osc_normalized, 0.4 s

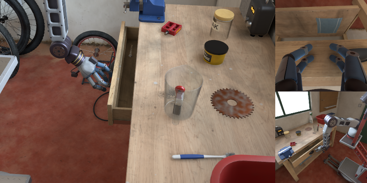R 582 389 44, 71 0 -71, 0 100 0, 45, tips 19 -31 146, 18 31 147, -18 32 146, -18 -30 146. Camera 738 -575 890, -2 73 -68, 100 5 3

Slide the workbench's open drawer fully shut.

[0.523, 0.001, -0.016, -0.003, -0.359, 0.001, 0.27, 0.000, 0.000, 0.000, 0.000, 0.000, 0.000, 0.000, 0.000, 0.000, 0.000, 0.000, 0.000]
